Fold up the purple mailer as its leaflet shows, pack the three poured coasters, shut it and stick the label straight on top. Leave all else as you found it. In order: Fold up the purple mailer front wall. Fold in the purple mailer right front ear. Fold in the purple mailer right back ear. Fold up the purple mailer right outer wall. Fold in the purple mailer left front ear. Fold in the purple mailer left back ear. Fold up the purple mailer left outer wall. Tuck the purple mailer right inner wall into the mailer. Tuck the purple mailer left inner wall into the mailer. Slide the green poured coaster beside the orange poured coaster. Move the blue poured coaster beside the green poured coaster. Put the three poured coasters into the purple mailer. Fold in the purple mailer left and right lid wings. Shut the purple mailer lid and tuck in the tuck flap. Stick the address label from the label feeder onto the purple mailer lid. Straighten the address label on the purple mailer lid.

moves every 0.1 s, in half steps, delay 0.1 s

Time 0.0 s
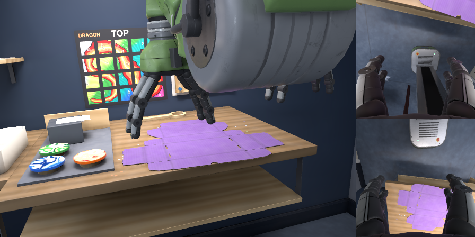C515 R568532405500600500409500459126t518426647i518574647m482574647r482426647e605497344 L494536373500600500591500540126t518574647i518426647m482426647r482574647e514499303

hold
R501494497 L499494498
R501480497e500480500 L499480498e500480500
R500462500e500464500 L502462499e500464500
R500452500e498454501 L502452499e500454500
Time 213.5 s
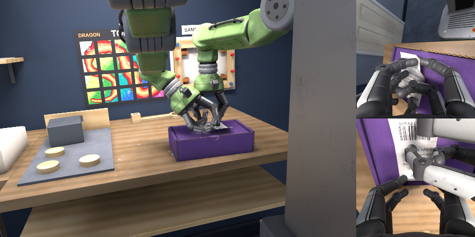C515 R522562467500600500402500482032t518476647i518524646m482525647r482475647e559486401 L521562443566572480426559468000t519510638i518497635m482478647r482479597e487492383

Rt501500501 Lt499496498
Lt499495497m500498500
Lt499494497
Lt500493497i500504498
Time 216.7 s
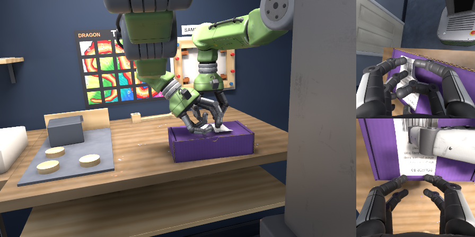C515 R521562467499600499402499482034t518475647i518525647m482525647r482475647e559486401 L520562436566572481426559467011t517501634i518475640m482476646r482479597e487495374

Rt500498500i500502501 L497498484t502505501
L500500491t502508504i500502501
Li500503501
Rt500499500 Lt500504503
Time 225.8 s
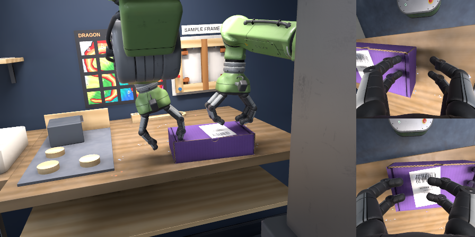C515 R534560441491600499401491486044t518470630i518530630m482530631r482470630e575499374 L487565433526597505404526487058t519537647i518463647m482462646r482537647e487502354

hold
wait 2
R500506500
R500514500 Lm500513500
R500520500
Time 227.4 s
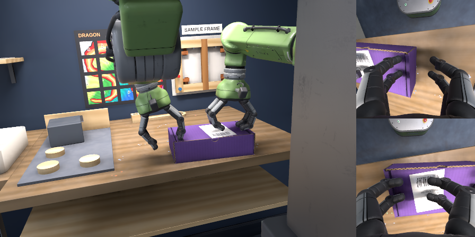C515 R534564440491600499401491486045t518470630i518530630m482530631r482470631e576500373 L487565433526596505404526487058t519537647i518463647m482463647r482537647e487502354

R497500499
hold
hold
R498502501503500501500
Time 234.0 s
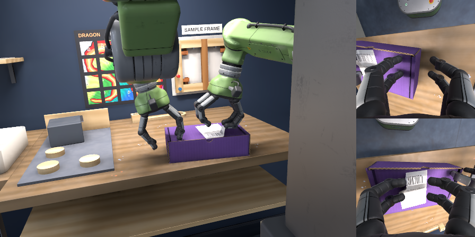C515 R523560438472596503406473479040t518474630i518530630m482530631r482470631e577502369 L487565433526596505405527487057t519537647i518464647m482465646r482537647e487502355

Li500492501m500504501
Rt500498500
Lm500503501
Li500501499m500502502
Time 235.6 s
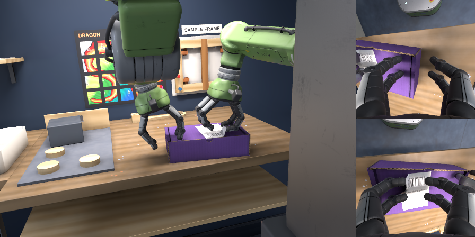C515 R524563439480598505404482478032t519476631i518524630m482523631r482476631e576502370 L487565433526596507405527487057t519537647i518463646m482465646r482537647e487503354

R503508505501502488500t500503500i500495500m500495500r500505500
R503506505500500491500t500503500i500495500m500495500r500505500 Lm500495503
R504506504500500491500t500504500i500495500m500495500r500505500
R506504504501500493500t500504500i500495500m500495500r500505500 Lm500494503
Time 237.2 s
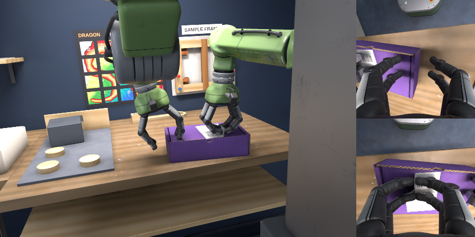C515 R526565440493600506403494478000t519493631i518507631m482506632r482493632e573501372 L487565433526596507405527487058t519537647i518463646m482464646r482537647e487503354

Rt500507493i500483489m500484489r500516489
R503498501i500485490
R504492503t500509494
R502488504i500487491 Lm500494502
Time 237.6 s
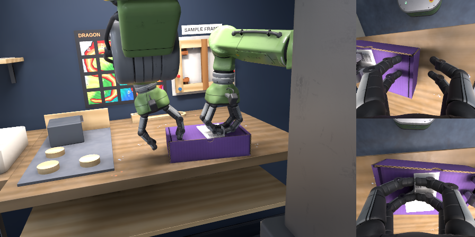C515 R526566440493600506403494478000t519492630i518504630m482505631r482494631e573501372 L487565433526596506405527487058t519537647i518463646m482461647r482537647e487503354

R500484504 Lm500495502
R500482504 Li500501500m500496502
R500480504
R501480506 Lm500497502
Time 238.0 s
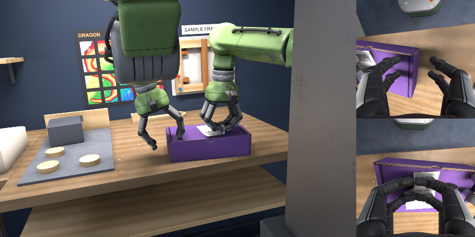C515 R526563441493600506403494478000t519492631i518504630m482505631r482494631e573500373 L487565433526596506405527487059t519537647i518462646m482460647r482537647e487503354

R499480507 Lm500498502
R498484505 Lm500499502
R501488502t499510492i500487491m500483489r500517489 Li500501501m500500502
R502486499
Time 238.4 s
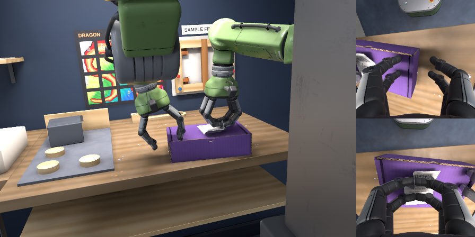C515 R526561442493600507403494478000t519492632i518504630m482505631r482494631e573500373 L487565433526596506405527487059t519537647i518462646m482459647r482537647e487503354

Li500502501m500501501
Lm500502501
Rt500512491i500485490m500482488r500518488
R502498499t500517487i500478483m500475481r500525481 L505518497497502508500m500503501
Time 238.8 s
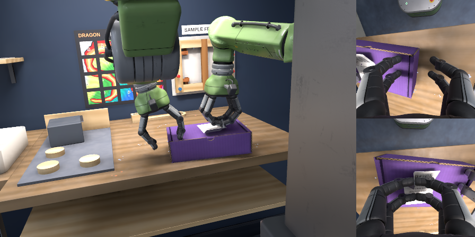C515 R526560442492599507403494478000t518492632i518504631m482505631r482494631e573499373 L487565433527596506405527487058t519537647i518463647m482460647r482537647e487502354

R502502499t500518486i500477481m500474479r500526479 L504510503501506511500m500503501
R501504497t500518485i500476480m500473478r500527478 L507498510504506513500m500504501
R501504497 L510486515505506515500
Rr500526479 L520482513504504513500m500503500
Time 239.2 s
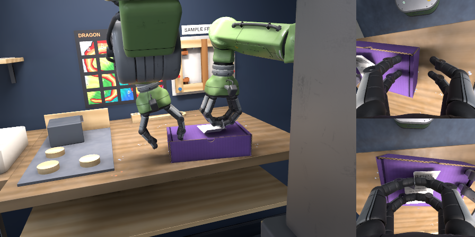C515 R526561442492599507403494478000t518493631i518504631m482505631r482495631e573500373 L488564435522597507403523491058t519537647i518463647m482462648r482537647e488503354

L531484505502502513500i500500499m500500499
R502502495 L532496498500500509500
L528506497499498507500i500499500
L517516498i500499500
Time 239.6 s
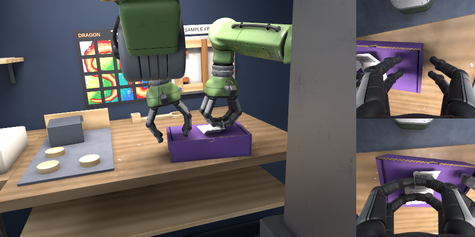C515 R526561442493600506403494478000t518493631i518504631m482505631r482495631e573500373 L493563436515599508401515492057t519537647i518464646m482463647r482537647e491502354

R501500497 L509520500
R500496500 L502518499
R499494503 Li500499501
R500492504
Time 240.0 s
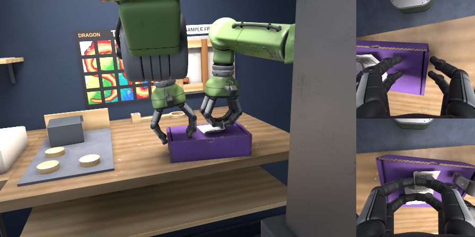C515 R526561442493600507403494478000t518493631i518504631m482505631r482495631e572499373 L494564437515599508401515492057t519537647i518464645m482463647r482537647e491503355

R500490504 L501516497i500498502
R498488505
R499488507
R499492507 Li500498503
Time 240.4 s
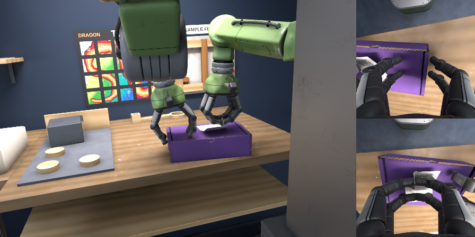C515 R526558442493600506403494478000t518493631i518504631m482505631r482495631e572498374 L494564437515599508402516492057t519537647i518464645m482463646r482537647e491503355

L501516497500500504500m500499500
R499500503 Li500497503
Li500497503
Ri499476480
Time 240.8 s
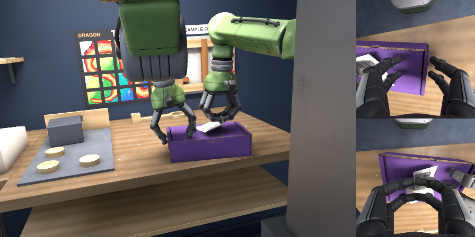C515 R526558443493600506403494478000t518493631i518504631m482505631r482495631e572498375 L494564437515599508402516493057t519537647i518464646m482463646r482537647e491502355

R500500500500506500500i499476480
R501500502498514501500i499476480 Li500497503
R499500503498516501500i499476480
R499502503498516501500i499475480
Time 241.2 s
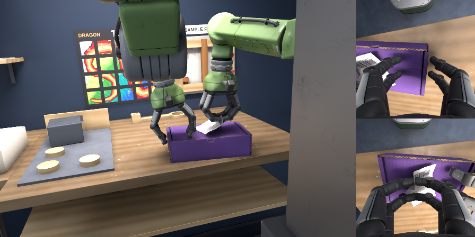C515 R526558443493600506401494484000t518493631i518504631m482505631r482495631e572498375 L494564437515599508402516493057t519537647i518464646m482462646r482537647e491502355

R500506500t501518486i498475480 Li500496503
R501506497500504500500i498476480
R502508495i498476480
R502508495i498475480 Li500496503
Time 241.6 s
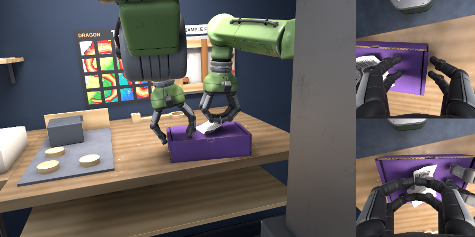C515 R525559443493600506401494490000t519493631i518504631m482505631r482495631e572498375 L494564437515599508402516493057t519537647i518464646m482462646r482537647e491502355

R503506496i498475480
R502506499i498475480
Ri498475479 Li500495503
Ri498475479
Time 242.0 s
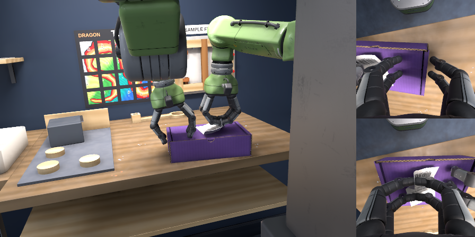C515 R526560442493600506401494490000t519493631i518504631m482505631r482495631e572499374 L494564437515599508402516493057t519537647i518464647m482462646r482537647e491502356

R501498502501500502500i498475479
R502490504499500512500i498475479
R503482505497500521500i498475479 L503518496
R503474510498498528500i498475479
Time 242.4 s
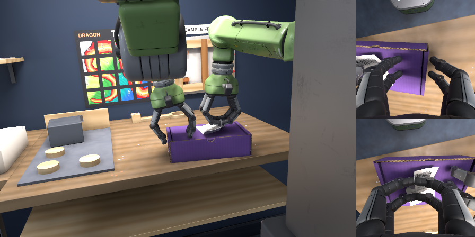C515 R525559443488599506401488490000t519493631i518504631m482505631r482495631e574499373 L494564437516598508402516493058t519537647i518463647m482462646r482537647e491502356

R502472513497498530500i498475479 Li500495502
R500474513496498533500i498475479 L503518496
R499472516496498533500i498475479 Li500494502
R500472518499498534500i498475479
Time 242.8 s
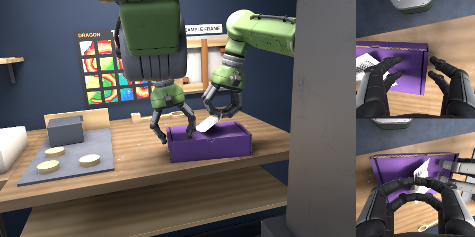C515 R525553445466594503407466489000t519493631i518504631m482505631r482495631e578499373 L494564437515599508402516493057t519537647i518463647m482462646r482537647e491502355

R500472518499498534500i498475479
R501478515496496533500i498475479
R501480515496496533500i498475479
R503486510497498521500i498475479 Li500494502
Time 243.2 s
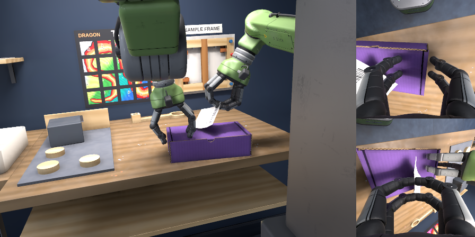C515 R524547448444583500418444488000t519493631i518504631m482505631r482495631e582499375 L494564437515599508402516493058t519537647i518463647m482462646r482537647e491502355

R503494505500500509500i498475479
Ri498475479
Ri498475479
R500500500500502500500i498475479
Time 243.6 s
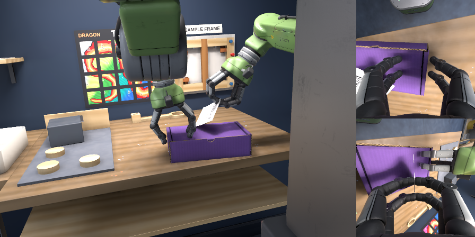C515 R524545449438579500422439488000t519493631i518504631m482505631r482495631e582499375 L494564437515599508402516493058t519537647i518463647m482462646r482537647e491502355

R506496504500514500500i498475479
R512492505500528500500i498475479 Li500494502
R508494498500536500500i498475479
R500498487500538500500i498475479
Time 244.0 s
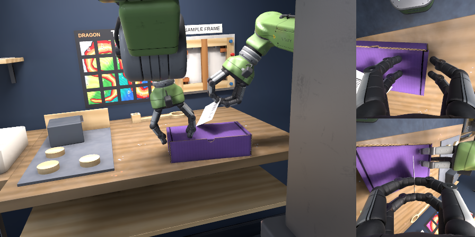C515 R525544450439579508421439499000t519493631i518504631m482505631r482495631e584501369 L494564437515599507402516493058t519537647i518463647m482462646r482537647e491502355

R496502482499536498500i498475479
R492504484498534496500i498475479
R492510484499532494500i498475479 Li500493502
R495514485497530490500i498475479e502508472
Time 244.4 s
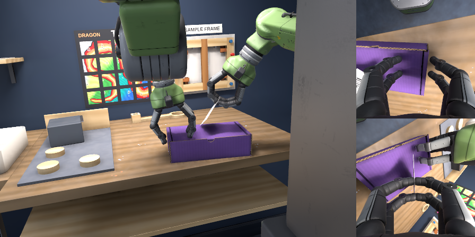C515 R524545447445580523422440520000t519493631i518504631m482505631r482495631e585502360 L494564437515599508402516493058t519537647i518463646m482462646r482537647e491502355

R499516485496526487500i498475479e498504483
R502518486492522484500i498475479e496500493
R505526487488516479500i498475479
R505534488485508474500i498475479
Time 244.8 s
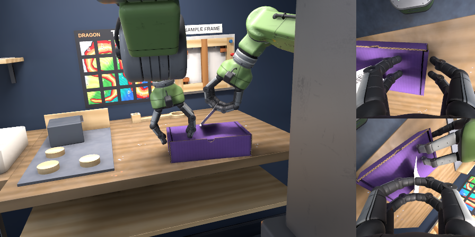C515 R524549444458586529422450537000t519493631i518504631m482505631r482495631e584502358 L494564437515599508402516493058t519537647i518463646m482462646r482537647e491503355

R505534493486496471500i498475479
R504530498487486473500i498475479
R504522500489480478500i498475479
R504514503492476484500i498475479
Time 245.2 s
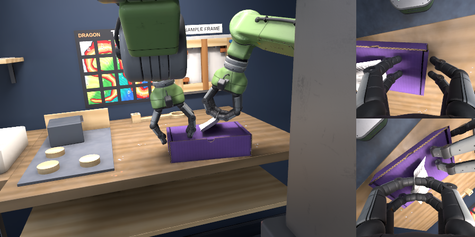C515 R526556442475595519412470537000t519493631i518504631m482505631r482495631e579500365 L494564437515599508401516493058t519537647i518463646m482462646r482537647e491503355

R502512504496476487500i498475479
R502512504496478488500i498475479
R503508501496484491500i498475479
Ri498475479
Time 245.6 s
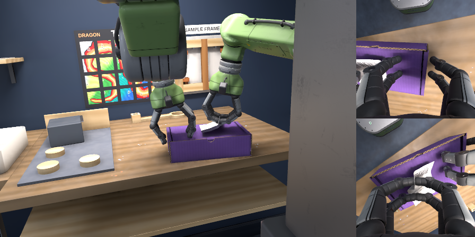C515 R526558442482598512405480522000t519493631i518504631m482505631r482495631e576499369 L494564437515599508401516493058t519537647i518463646m482462646r482537647e491503355

R501500502i498475479
Ri498475479
Ri498475479
R505500502i498475479
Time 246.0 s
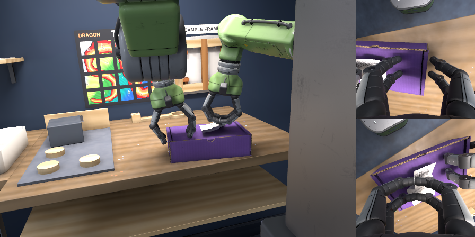C515 R526559442483598511404481521000t519493631i518504631m482505631r482495631e576499370 L494564437515599508402516493058t519537647i518463646m482462646r482537647e491503355

R508500503500496500500i498475479
R508504503501492497500i498475479
R504506503499490494500i498475479
R501508502497488490500i498475479
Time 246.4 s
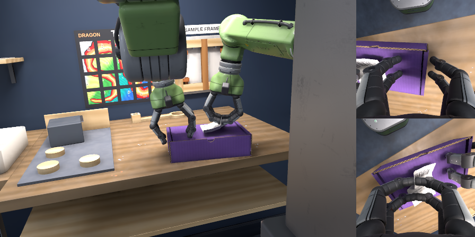C515 R527559443484598510403482517000t519493631i518504631m482505631r482495631e576499370 L494564437515599508402516493058t519537647i518463646m482462646r482537647e491503355

R501508502497486490500i498475479
R501508502498484492500i498475479
R501506502501480493500i498475479
R500504500500484496500i498475479
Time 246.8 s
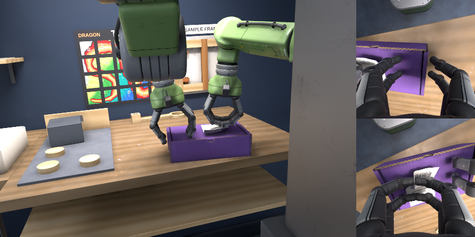C515 R527561443490599508401489507000t519493631i518504631m482505631r482495631e574499373 L494564437515599508402516493058t519537647i518463646m482462646r482537647e491503355

Ri498475479 Li500494502
Ri498475479
Ri498475479
Ri498475479
R498500501500498500500i498475479
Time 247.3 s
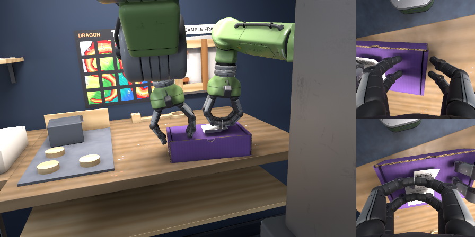C515 R527561443491599507400491502000t519493631i518504631m482505631r482495631e574499373 L494564437515599508402516493058t519537647i518463646m482462646r482537647e491503355

R496500500500494500500i498475479
R495500498500492500500i498475479
R495502498500492500500i498475479
Ri498475479
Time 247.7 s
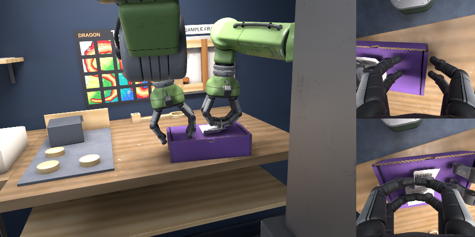C515 R526561442491599507400491496000t519493631i518504631m482505631r482495631e573499373 L494564437515599508402516493058t519537647i518463646m482462646r482537647e491503355

Ri498475479
Ri498475479
Ri498475479
Ri498475479 Li500494503
R501500502500498500500i498475479
R500502500499494498500i498475479
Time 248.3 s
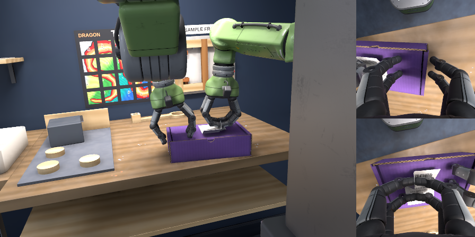C515 R526561443490599507401491495000t519493631i518504631m482505631r482495631e573499374 L494564437515599508402516493058t519537647i518463646m482462646r482537647e491503355

R501504497501494497500i498475479
R500504496501494497500i498475479
R501506493i498475479
R500508491499496498500i498475479
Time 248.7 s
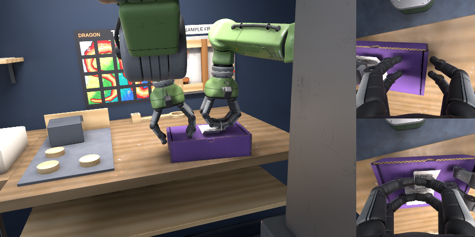C515 R525562442492599507401493491000t519493631i518504631m482505631r482495631e573499373 L494564437515599508402516493058t519537647i518463647m482462646r482537647e491502355

R500510491499496498500i498475479
R500510491499496498500i498475479
R502512490499496498500i498475479
R502512490498498496500i498475479 Li500493502
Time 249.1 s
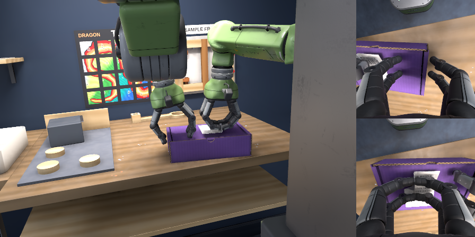C515 R525563441493600507401494489000t519493631i518504631m482505631r482495631e573499373 L494564437515599508402516493058t519537647i518463647m482462646r482537647e491502355

R500512491i498475479
R501510493i498475478
R502508495500498500500i498475479
Ri498475479
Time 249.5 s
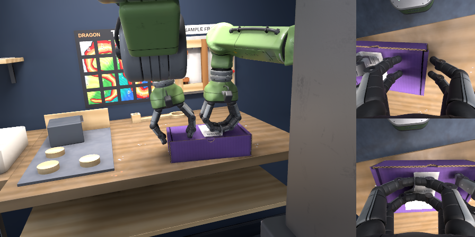C515 R525564440494600507401495488000t519493631i518504631m482505631r482495631e572500372 L494564437515599508402516493058t519537647i518463647m482462646r482537647e491502355

Ri498475479
Ri498475478
Rt500515489i498478482m500477482r500523483
R503508496499500498500t500507496i499490494m500489494r500511494
R505510497499500494500t500499500i500499500m500499500r500501500
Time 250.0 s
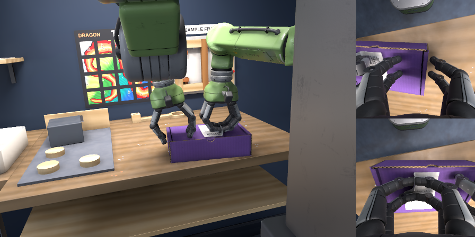C515 R525564440494600507401495488000t519493631i518504631m482505631r482495631e572500372 L494564437515599508402516493058t519537647i518463647m482462646r482537647e491503355

R508512498499500489500i500501500m500501500r500499500
R507512501501500488500t500498500i500502500m500501499r500499499
R505512502502500490500t500497501i500502500m500501499r500499499
R507510501500502491500t500494501i500504499m500504499r500496499
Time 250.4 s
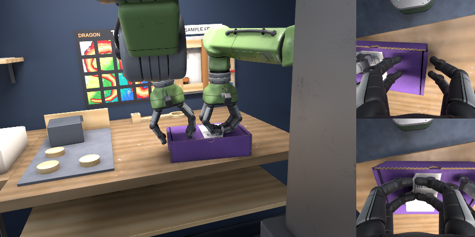C515 R526566440501600508401502488000t519492629i518507632m482507632r482493632e571499373 L494564437515599508402516493058t519537647i518463647m482462646r482537647e491503355

R509510500t500487502i500512499m500510499r500490499
R509508500t500481502i500519498m500515499r500485499
R510504502t499476500i500526498m500518500r500482500
R512502501t499474500i500527498m500519500r500484500
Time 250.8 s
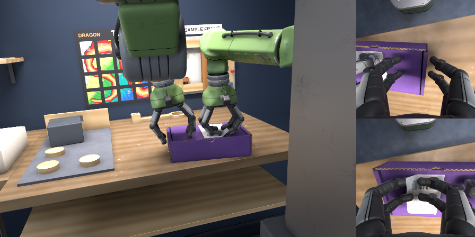C515 R527567440504600507401505489022t519479631i518518629m482517630r482482630e570499373 L494564437515598508402516493063t519537647i518458647m482462646r482537647e491503355

R513502500t499477499i500522498m500517499r500490500 Li500501501
R513500498t500481500i500517499m500515500 Li500508500m500502500
R511500499t500493504i500504502m500500501r500504499 Li500513500
R511500499t500505503i500491502m500488499r500511497 Li500516499m500505500
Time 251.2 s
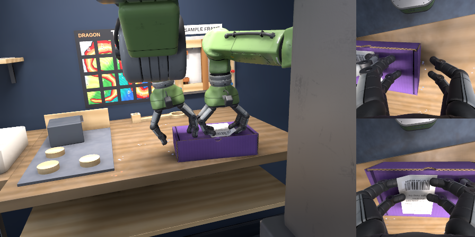C515 R529567440503600507401504489058t518463630i518536627m482533629r482470631e571500373 L494564437516598508402517493072t519537647i518449648m482460646r482537647e491503355

R511500499t500513501i500481499m500479496r500517494 Li500518499
R509502500t500513499i500480497m500481494r500515494 Li500520499m500505501
R504504500t500499501i500502502m500508502r500490502 Li500521498m500504501
R500502500t500497499r500485505 Li500522498
